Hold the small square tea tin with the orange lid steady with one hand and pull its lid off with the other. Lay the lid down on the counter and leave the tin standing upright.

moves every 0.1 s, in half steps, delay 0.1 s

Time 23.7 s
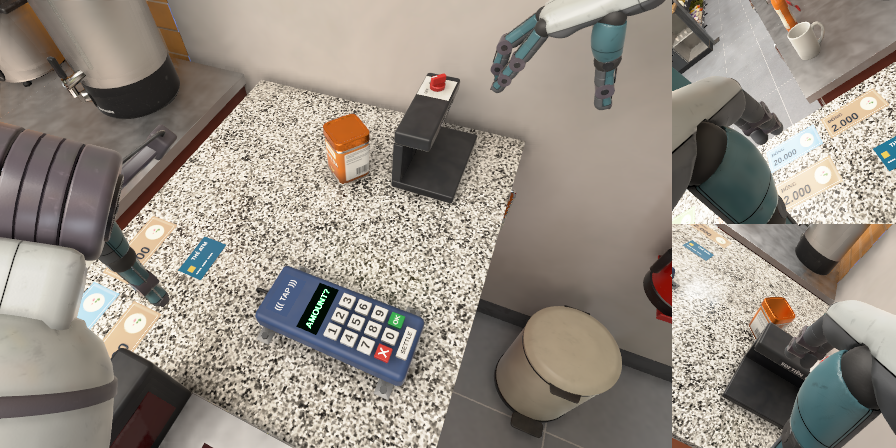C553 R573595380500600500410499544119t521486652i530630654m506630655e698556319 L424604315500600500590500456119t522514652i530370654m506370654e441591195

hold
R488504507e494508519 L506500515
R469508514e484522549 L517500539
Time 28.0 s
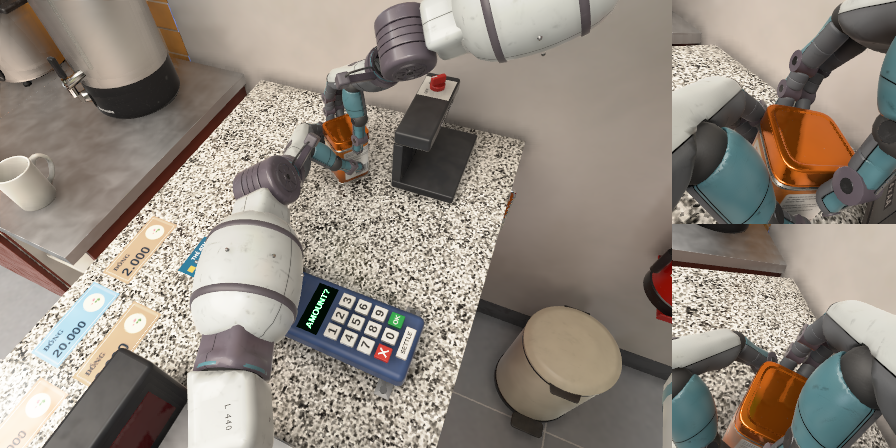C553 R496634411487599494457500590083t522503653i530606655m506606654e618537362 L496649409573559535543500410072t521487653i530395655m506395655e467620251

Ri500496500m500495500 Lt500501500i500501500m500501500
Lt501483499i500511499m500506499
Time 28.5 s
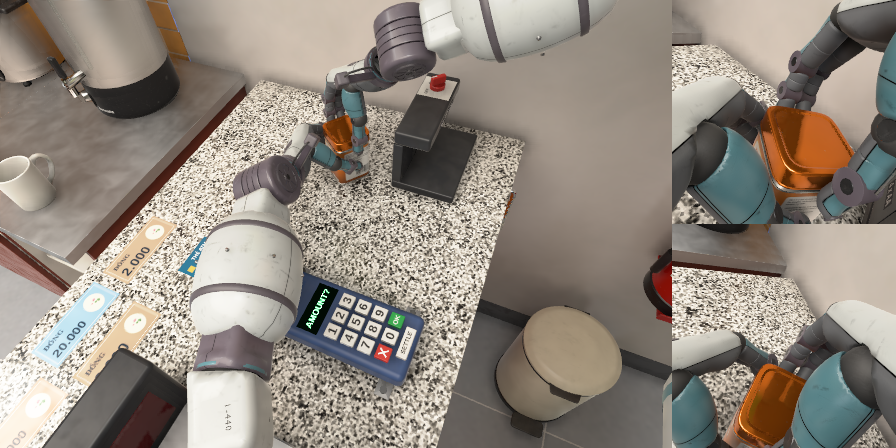C553 R496634411487599494457500590080t522501653i530602655m506601655e618537362 L496649409573559534543500410068t521485653i530397654m506396654e467620251

Rt500509501i500496500m500498500 Lt504453488i499532495m500519497
Rt501529499i500486498m500492498 Li499532494
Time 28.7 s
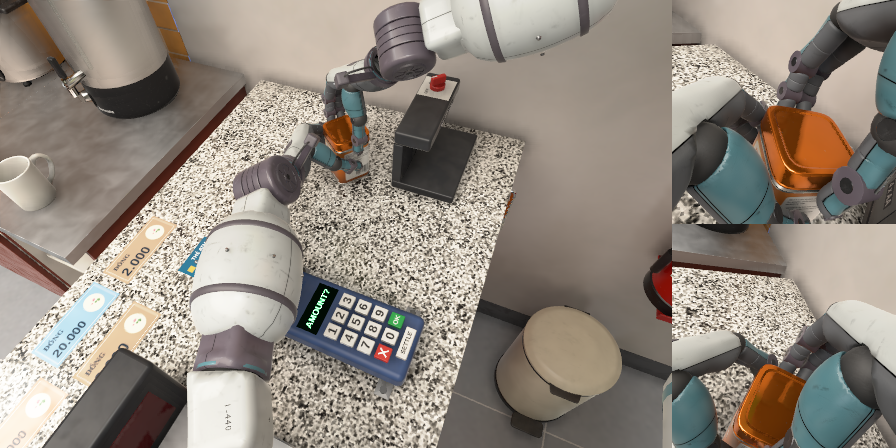C553 R495634411487599494457500590078t522503653i530601655m506601655e618537362 L496649409573559535543500410067t521484653i530398655m506397654e467620251

Rt502546495i500474495m501485496
Rt503549493i500470494m500483496
Rt503550492i499468493m500481496
hold
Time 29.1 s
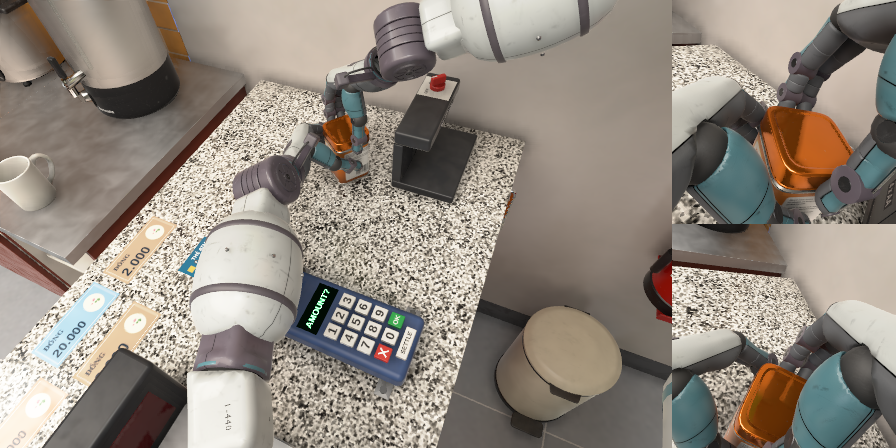C553 R496634411487599494457500590075t521505654i529600655m505600654e618537362 L496649409573559534542500409067t521484653i530398654m506397655e467620251

R500500500
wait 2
R500496500 L500502500
R500490500 L500504500
R500482500
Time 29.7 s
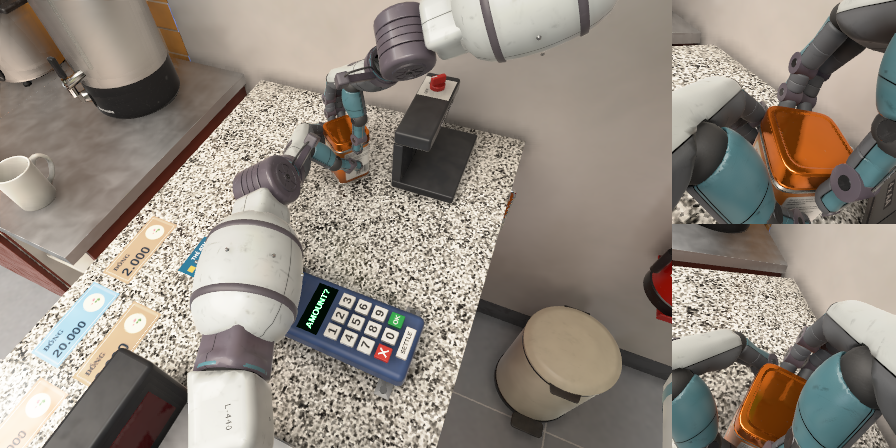C553 R496634411488599494457500590075t521505654i529600655m505600654e618537362 L496649409574558534542500409067t522484653i530398654m506397655e467621251

R500474500 L500506500
R500464500 L499506498
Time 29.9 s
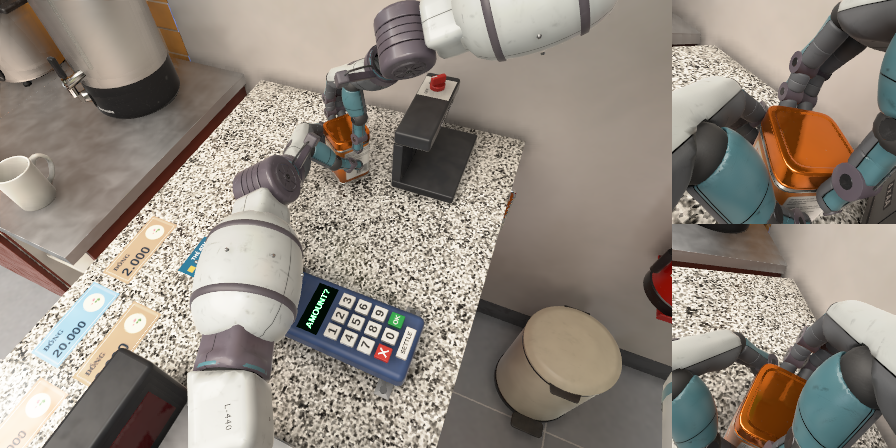C553 R496631411487599494457500590075t521505654i529600655m505600655e619537362 L496649409573558534542500409067t522485653i530398654m506397655e467621251

R500466500
R499464503 L500502500
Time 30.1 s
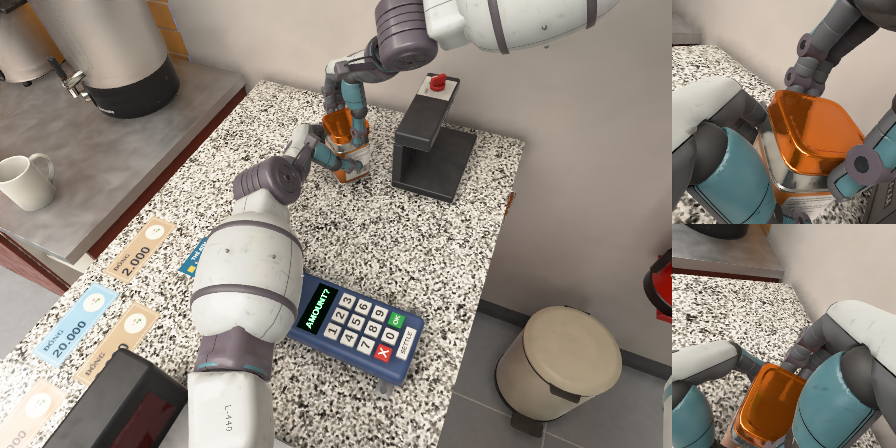C553 R496627411487599494457500590075t521505654i529600655m505600655e620536361 L496649408573558535543500410067t522484653i530398654m506397655e467621251

R501464502e505486490
R500474500e503488490
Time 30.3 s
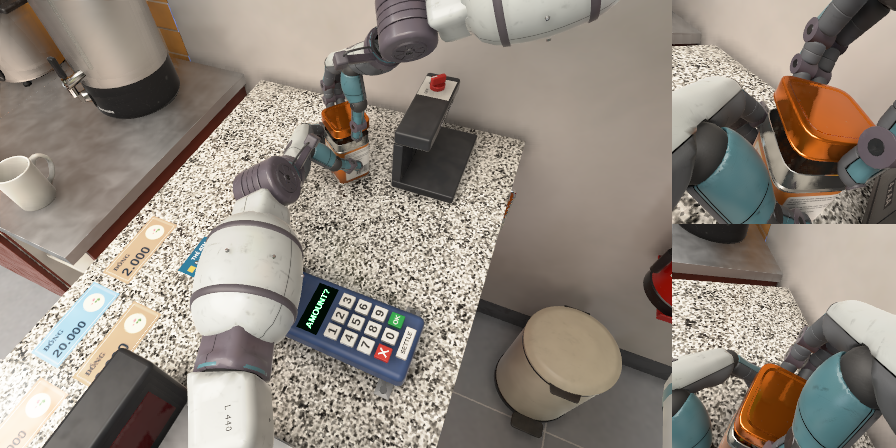C553 R496624411487599494457500590075t521505654i529600655m505600655e620535360 L496649409573558535543500410067t522485653i530398654m506397655e467621251

Re500494496
hold
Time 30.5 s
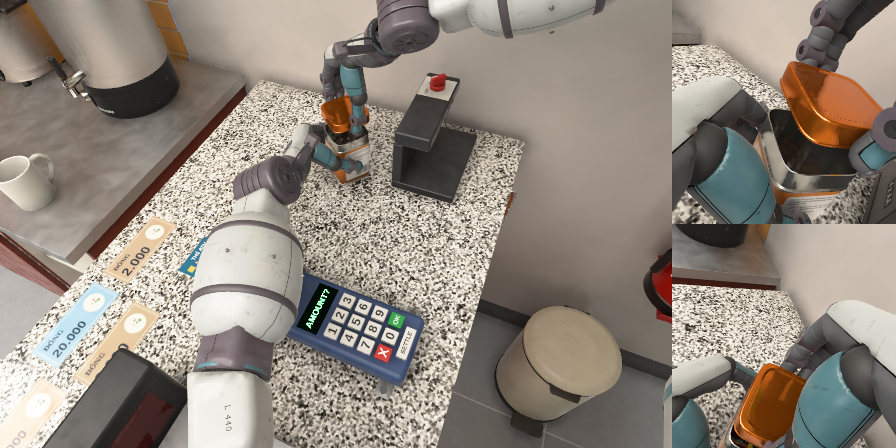C553 R496622411487599494457500590075t521505654i529600655m505600655e620534359 L496649408573558535543500410067t522485653i530398654m506397655e467621251

hold
hold
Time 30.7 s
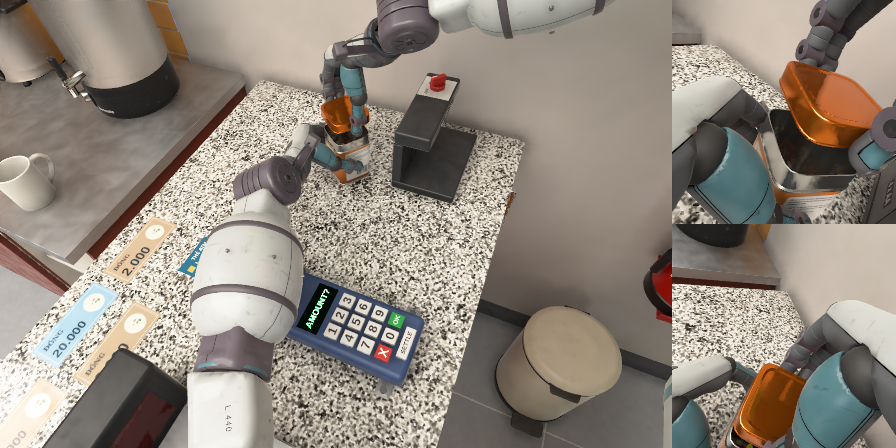C553 R496622411487599494457500590075t521505654i529600655m505600655e620534360 L496649408573559535543500410067t522485653i530398654m506397655e467620251

hold
R493496520
R485494544
